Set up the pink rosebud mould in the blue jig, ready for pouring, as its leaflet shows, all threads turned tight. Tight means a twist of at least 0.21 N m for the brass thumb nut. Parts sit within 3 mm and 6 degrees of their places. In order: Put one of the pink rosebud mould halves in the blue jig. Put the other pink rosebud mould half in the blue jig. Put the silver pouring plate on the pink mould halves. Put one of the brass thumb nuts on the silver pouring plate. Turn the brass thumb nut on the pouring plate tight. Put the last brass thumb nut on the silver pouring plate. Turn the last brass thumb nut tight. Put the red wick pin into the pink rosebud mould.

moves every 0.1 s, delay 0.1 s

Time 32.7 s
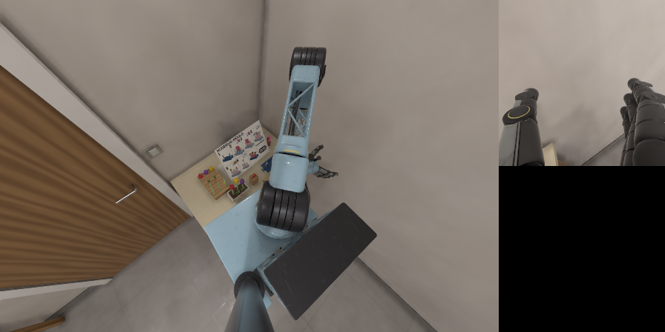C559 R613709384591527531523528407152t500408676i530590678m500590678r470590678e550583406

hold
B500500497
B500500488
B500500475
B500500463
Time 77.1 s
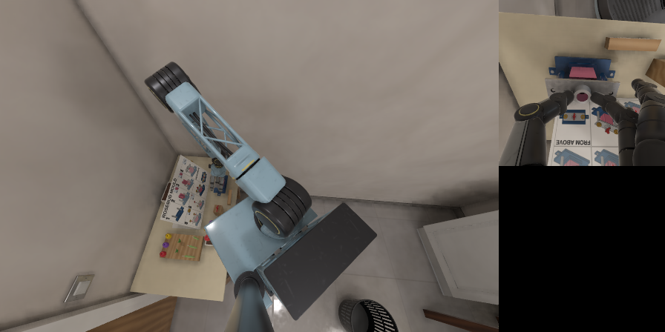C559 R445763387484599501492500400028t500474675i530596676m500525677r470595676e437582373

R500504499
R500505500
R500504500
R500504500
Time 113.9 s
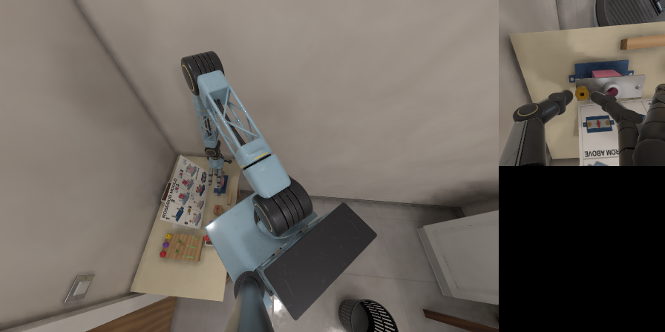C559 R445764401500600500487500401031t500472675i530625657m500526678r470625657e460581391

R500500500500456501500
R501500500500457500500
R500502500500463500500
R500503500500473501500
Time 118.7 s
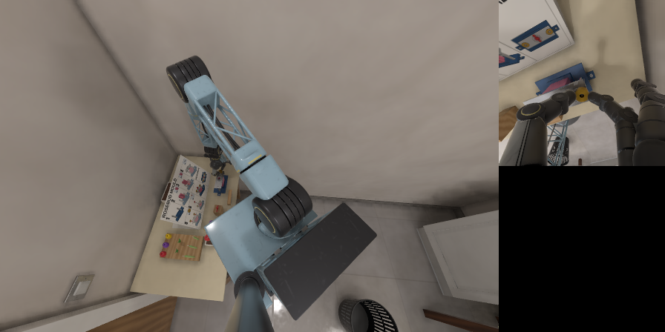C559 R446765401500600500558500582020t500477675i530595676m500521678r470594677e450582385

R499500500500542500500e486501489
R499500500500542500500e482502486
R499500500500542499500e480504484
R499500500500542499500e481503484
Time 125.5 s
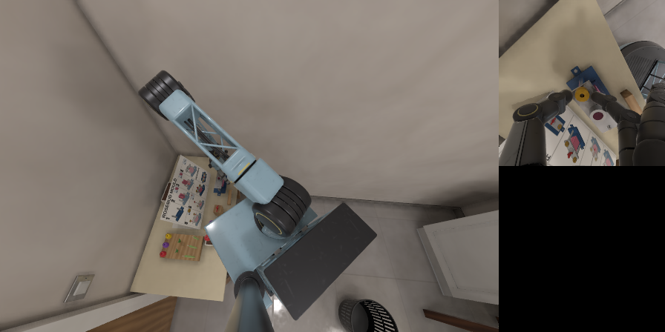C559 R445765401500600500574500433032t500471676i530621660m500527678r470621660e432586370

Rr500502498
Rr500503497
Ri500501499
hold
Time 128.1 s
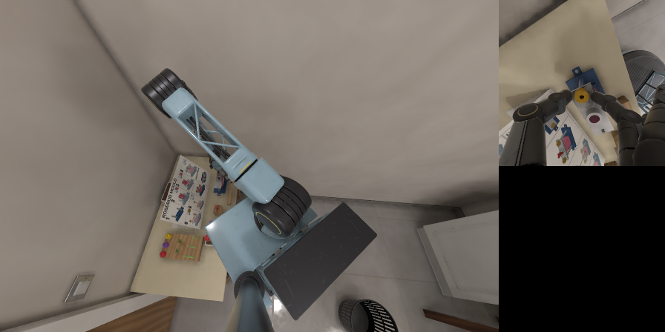C559 R445766401500600500584500445032t500471676i530625656m500526678r470622659e433586371

R501500500500471501500
R502500500500469500500m500501500e508498507
R501500500500468500500
R499500499500468500500
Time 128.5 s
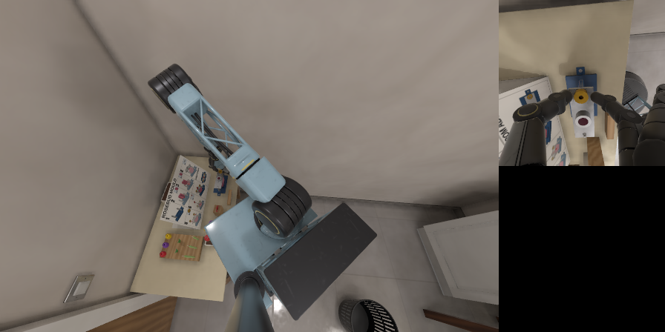C559 R445765401500600501599500485032t500471676i530625656m500526678r470622659e437584375

R501500500500470500500
R502500501499475500500
R500500500499482500500
R499500500500490500500
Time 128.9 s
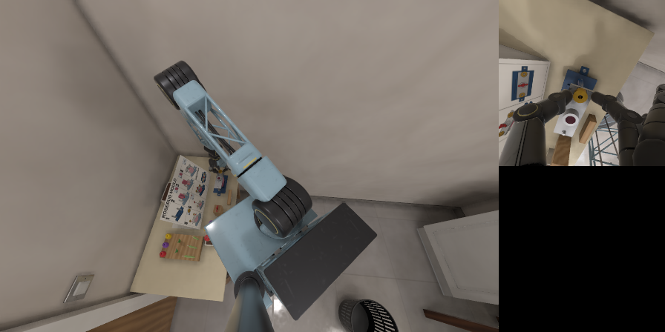C559 R446765401500600500597500525032t500471676i530625656m500527678r470622659e441583378

R500500500500495500500
hold
hold
hold
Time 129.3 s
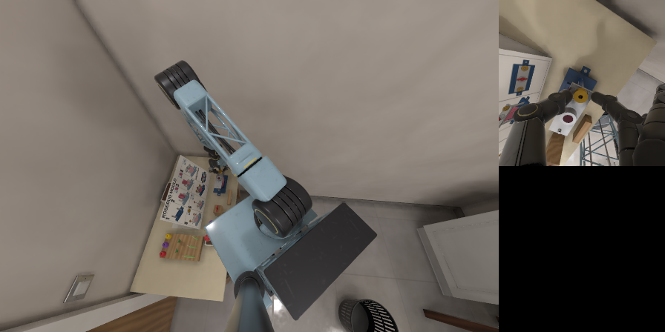C559 R446765401500600500595500532032t500471676i530625656m500527678r470622659e442583379

Rt500503500m500496500r500502498
Rt500505500m500495500
Rm500495500
Rt500502500m500495500r500503497
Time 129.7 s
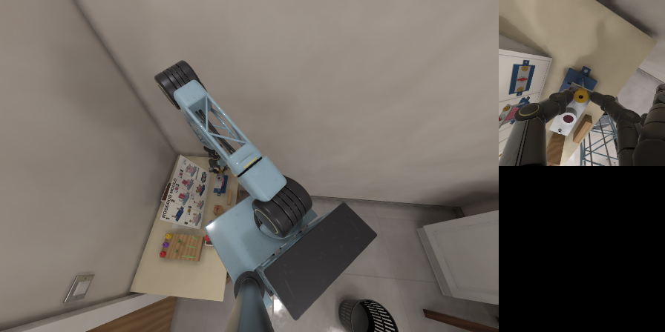C559 R446766401500600500595500532027t500474676i530625656m500523678r470621660e442583379

Rt500499500m500495500
Rt500501500m500499500
Rt500508497i500497503m500490496r500502498
Rt500515495i500493506m500481492r500498501
Rt500519493i500493506m500475489r500495504
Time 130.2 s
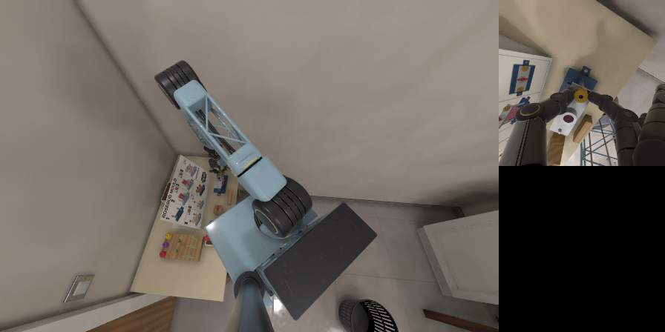C559 R446766401500600500595500532022t500475676i530624658m500520678r470620661e442583379

Ri500492506r500493505
Ri500492506m500475489r500495504
Ri500492506r500497502
Ri500492505r500499500
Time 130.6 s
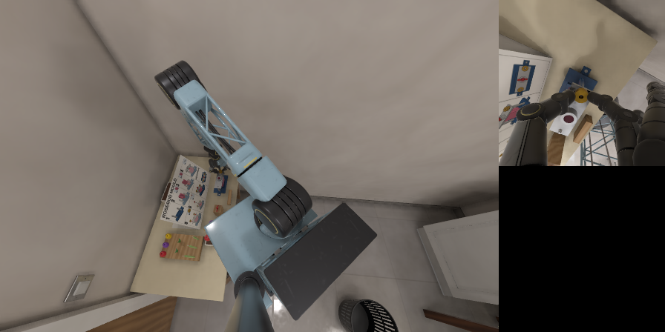C559 R446766401500600500595500532020t500476675i530614665m500520678r470609670e442583379

Ri500492505
Ri500492505r500501499
R500500500500504500500i500492505
R500500499500512501500i500492504
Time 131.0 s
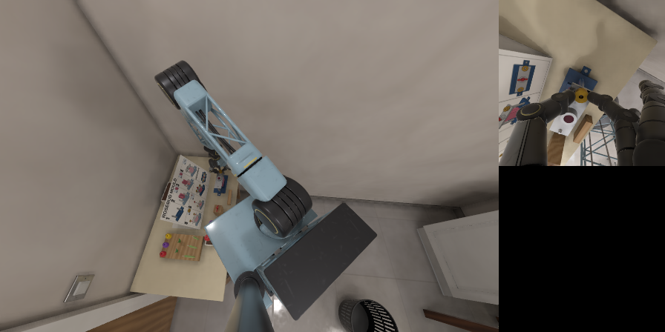C559 R446766401500600500595500531020t500476675i530605671m500520678r470603673e442583379

R500500499501517501500
R500500499500519500500
R500500499500520500500i500496502
R499500499500520499500
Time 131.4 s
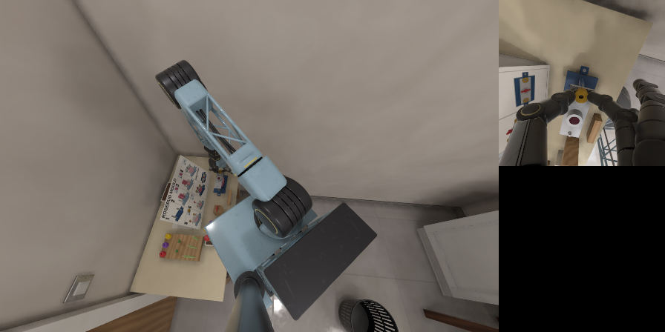C559 R445766401499600500600501507020t500477675i530598675m500520678r470603673e442583379

R500500499500520500500
R500500499500520500500
R500500500500518500500
R500500500500515500500
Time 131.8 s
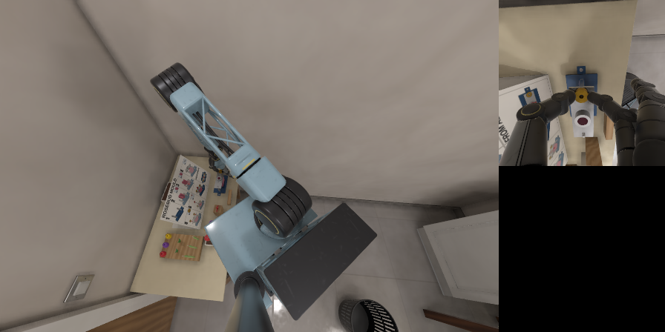C559 R445766401500600501598501478020t500477675i530595677m500520678r470603673e439584377

R500500500500513500500
R499500500500512500500
R499500500500512500500
R499500499500512500500
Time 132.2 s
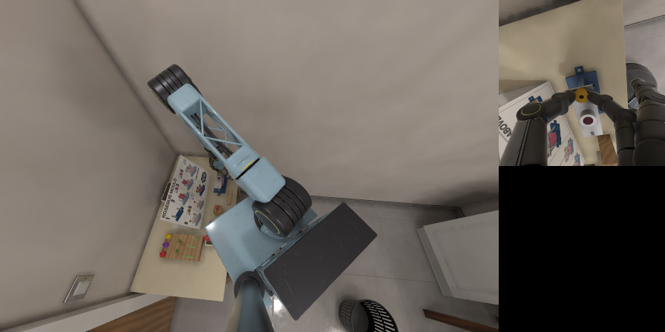C559 R445766401499600501592501461020t500477675i530595677m500520678r470603673e437584375

R499500500500511500500
R499500500500508500500
R500500500500506500500
R500500500500505500500
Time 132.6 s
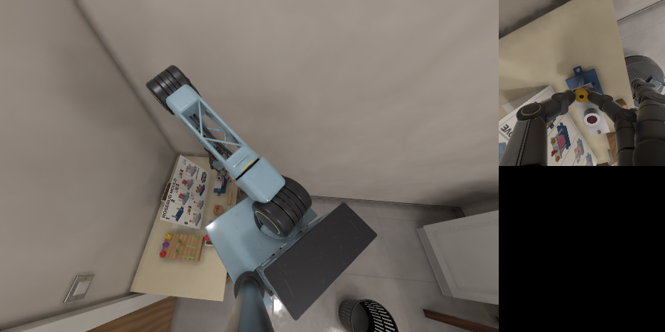C559 R445766401500600501586501449020t500477675i530595677m500520678r470603673e436585374

R500500500500504500500e494502495
R499500500500504500500e494502495
R499500500500505500500e497501497
R499500500500505500500e499501499
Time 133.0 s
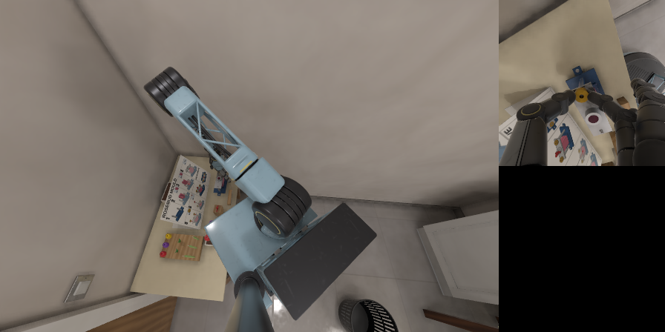C559 R446766401500600501583501445020t500477675i530595677m500520678r470603673e435585373

R500500500500505500500
R499501500500505500500
R499501500500505500500
R500500500500505500500
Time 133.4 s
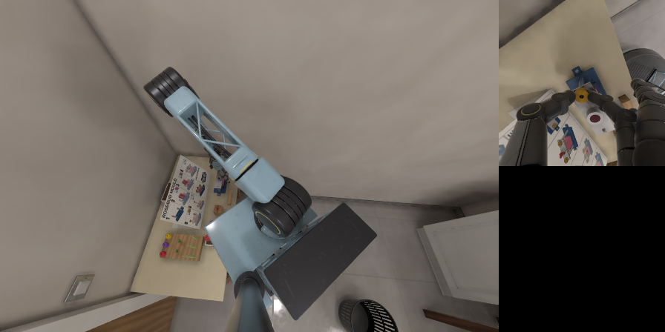C559 R445766401500600501580501440020t500477675i530595677m500520678r470603673e435585373

R500500500500505500500
R500500500500499500500
hold
hold
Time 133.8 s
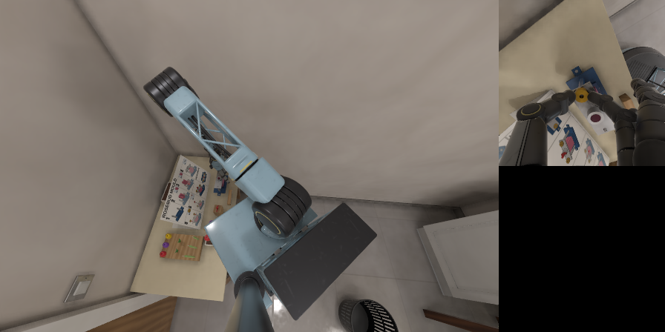C559 R445766401500600501580501439020t500477675i530595677m500520678r470603673e435585373

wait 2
Rt500513496m500479492r500505497
R500500500501501499500t500505498m500492497r500502499
Rt500499500m500500501r500501500
R500500500502501499500m500501500
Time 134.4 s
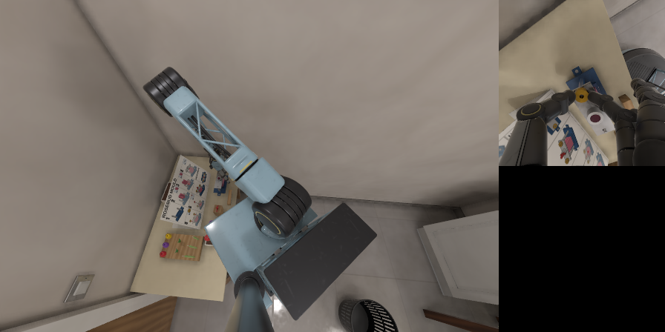C559 R445766401500600502579501439021t500477675i530595677m500521678r470605672e435585372

Rt500499500r500499501
R500499499501501499500t500499500m500500499r500498501
R500497500499500500500t500497500i500504498m500502499r500502499
R500494500498500502500t500496500m500504499
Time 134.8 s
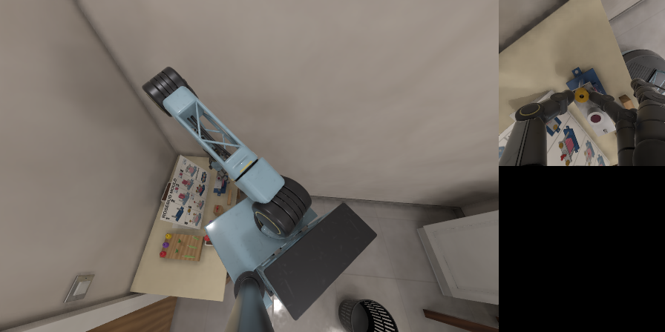C559 R445765401501600503579501439025t500475675i530595677m500523678r470602674e434585372

R501488501498500502500t500497500
R501482500t500499500i500509495m500502500r500508495
R499481499i500516490r500508494
R500485499i500518489r500514490
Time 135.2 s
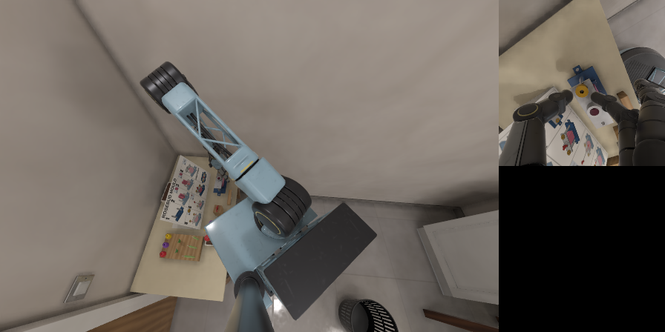C559 R445760401499600501579501439031t500472675i530602673m500526678r470607671e435581371

R501492500t500499500i500517488r500510492
Ri500512491r500509493
Ri500508494
Rr500505496
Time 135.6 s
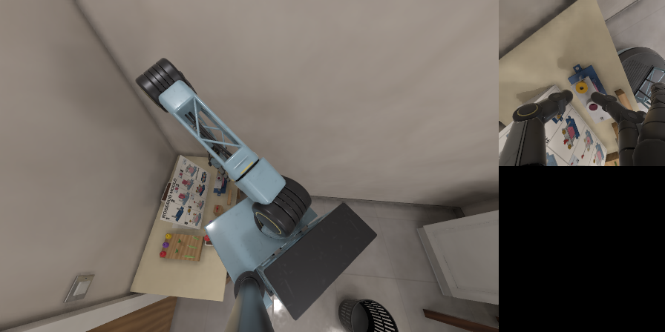C559 R445757401499600501579501439032t500471676i530621660m500527678r470614666e435577369

Ri500502498r500512490 B499500500
B492500500
Ri500503498r500509492 B479500499
R500499498i500504496r500503497 B464500494
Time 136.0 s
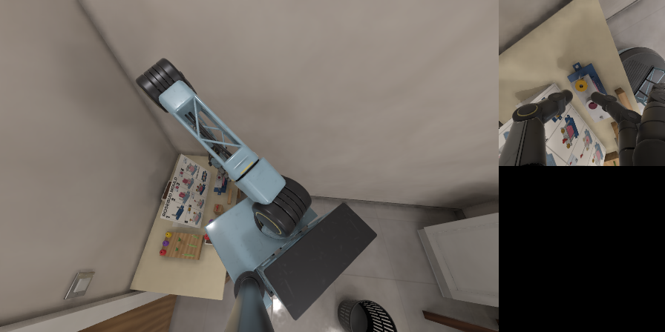C559 R446757400499600500579501439032t500471676i530622660m500527678r470623658e435577369

Ri500503497 B452501488
Ri500501499 B444502488
B440502489
B441502492
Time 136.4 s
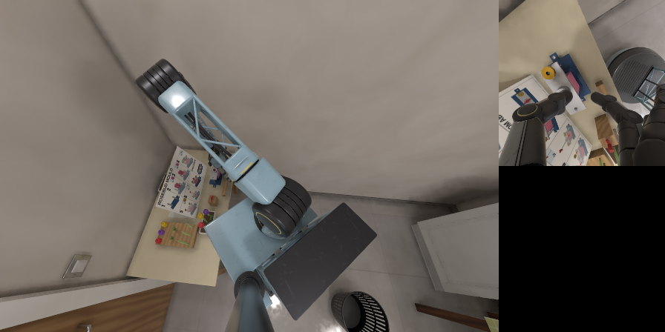C559 R445757401500600501579501439032t500471676i530625657m500527678r470625657e433577370

B446502493
B456503494
B469502496
B485502499
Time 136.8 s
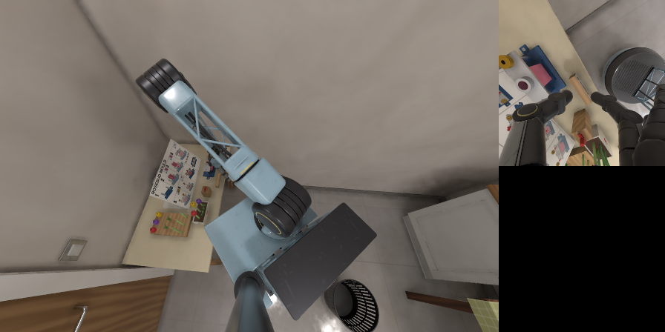C559 R445756401499600501579501439032t500471676i530625657m500527678r470625657e433577370

hold
hold
hold
hold
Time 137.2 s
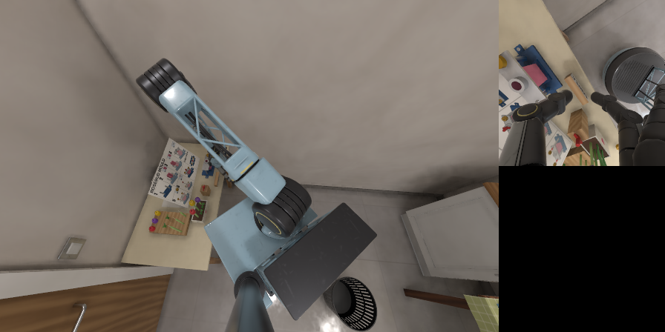C559 R446757401499600501579501439032t500471676i530625657m500527678r470625657e435577368

hold
hold
hold
hold
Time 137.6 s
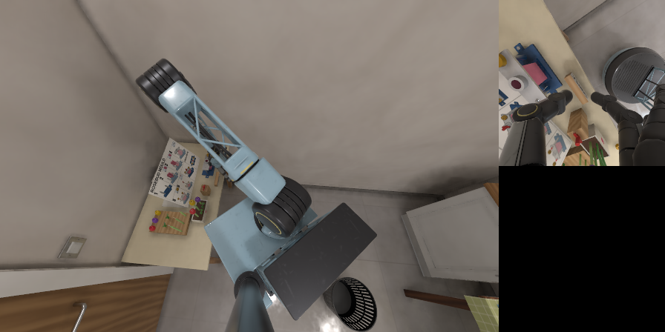C559 R445757401499600501579501439032t500471676i530625657m500527678r470625657e435577368

R498491496500494500500t500498500m500502500 B500500500
R496482493500486500500
R494477487501476500500
R492477482501469499500
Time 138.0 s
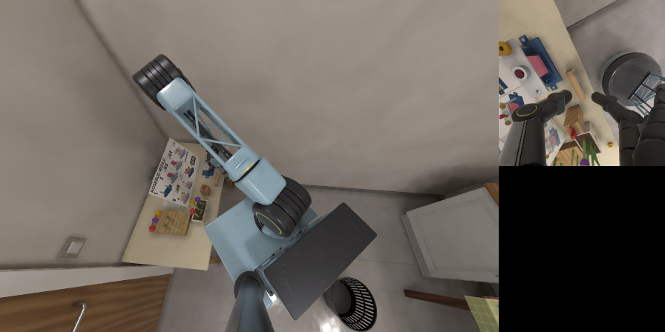C559 R444752399499600501587501450035t500470676i530625657m500528678r470625657e435574367

R491478481501465499500
R490478479500464499500
R492477479500464499500
R492477478500464499500
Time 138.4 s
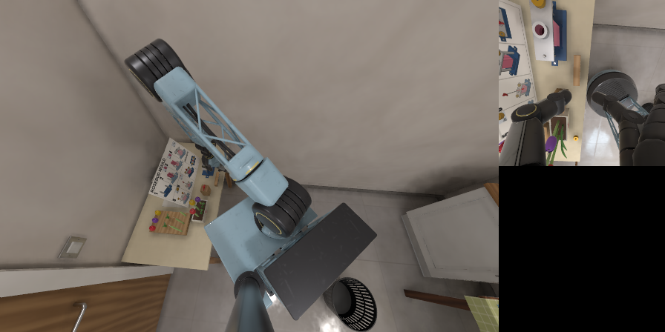C559 R440742391500600503600500499036t500469676i530625657m500528678r470625657e439563363

R493477477500465499500
R493478476500465499500
R494477476500464499500
R495477475500464499500
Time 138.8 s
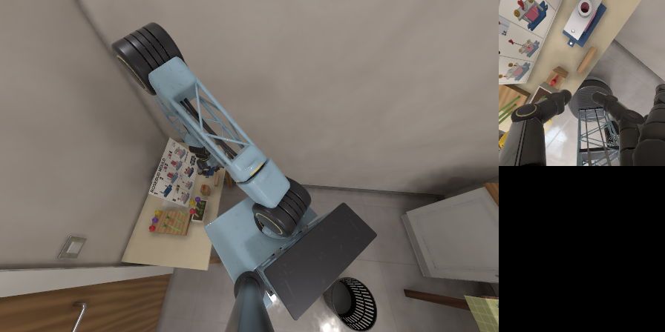C559 R437733381500600503587498550036t500469676i530625657m500528678r470625657e442552356

R495477474499465499500
R496477473499465499500
R497477473500465498500
R497477473500465498500
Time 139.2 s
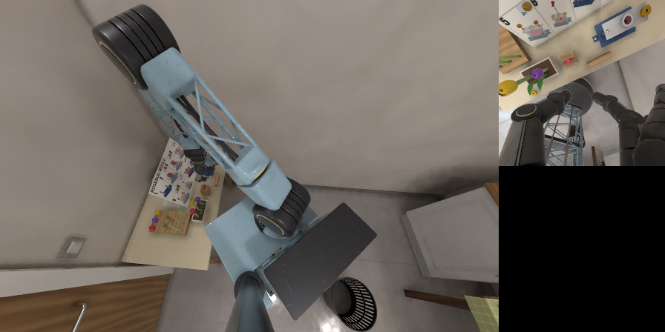C559 R435723370500600503550497587036t500469676i530625657m500528678r470625657e444542347

R497479472499465499500
R498481472499464499500
R499484473499464499500
R498488473499465499500
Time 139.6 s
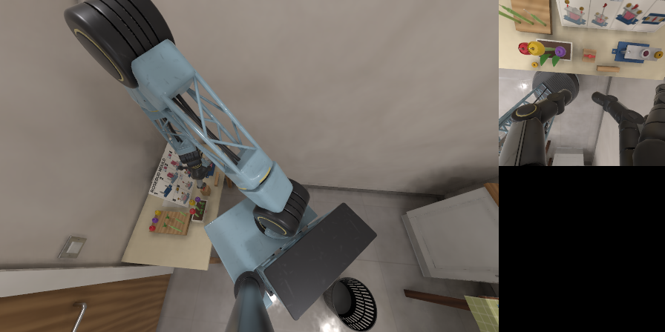C559 R434714358500600504499496600036t500469676i530625657m500528678r470625657e446533336

R499493472499465499500
R499497473499465499500
R501501474499465499500
R501504474499465499500
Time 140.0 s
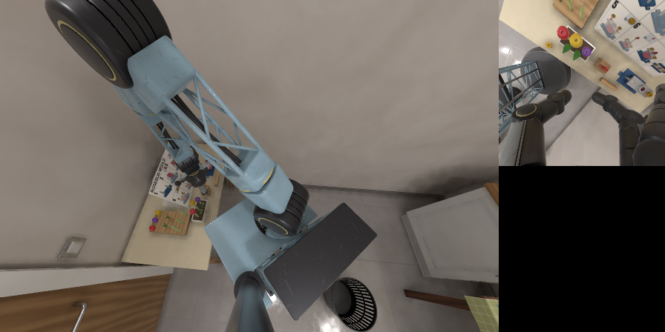C559 R433712347500600503449498586036t500469676i530625657m500528678r470625657e448529330

R502509473499464499500
R502513473499464500500
R502518474499465500500
R504522474499465500500
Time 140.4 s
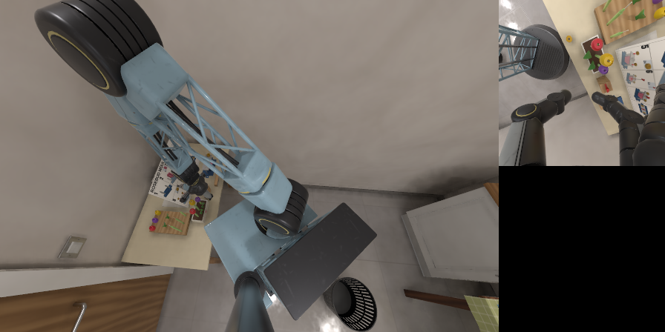C559 R433716336499600502412499548036t500469676i530625657m500528678r470625657e444531328

R504527474499465500500
R504530474499465500500
R503533474499465500500
R502536473499465501500
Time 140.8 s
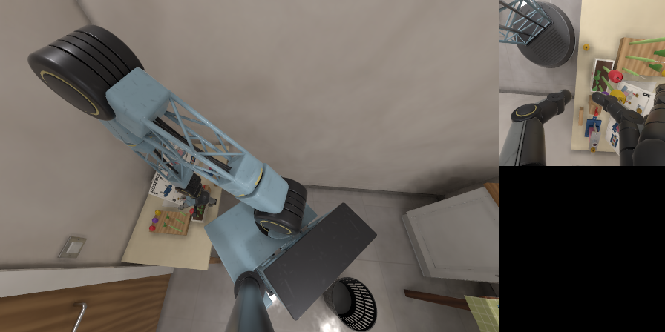C559 R435728325500600501400500498036t500469676i530625657m500528678r470625657e432542324

R501541472499466501500e460545474
R500545473500468500500e459551468
R498548477500474500500e462554466
R495549480500481500500e467555467
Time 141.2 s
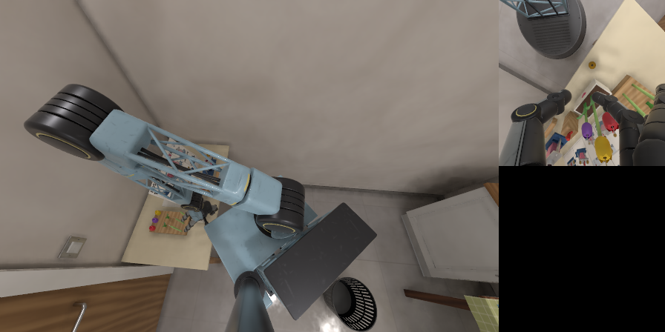C559 R435746313500600500413500451036t500469676i530625657m500528678r470625657e416561314

R494549484500487500500e473554471
R493547487501490500500e478552475
R495545490501493500500e483550481
R497541493500496501500e486543487
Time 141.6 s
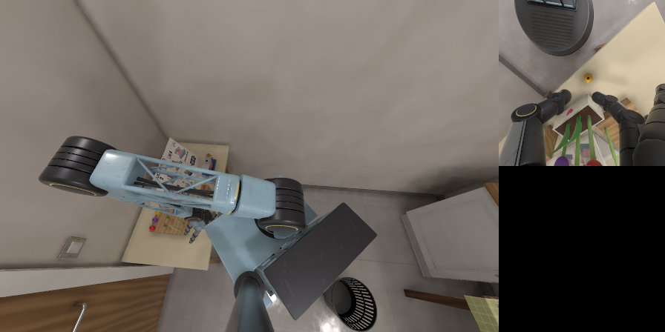C559 R432767307501600500424500435036t500469676i530625657m500528678r470625657e404583302

R499531497e491534493
R500521499e495524498
R501511500e497511499
Re499504499
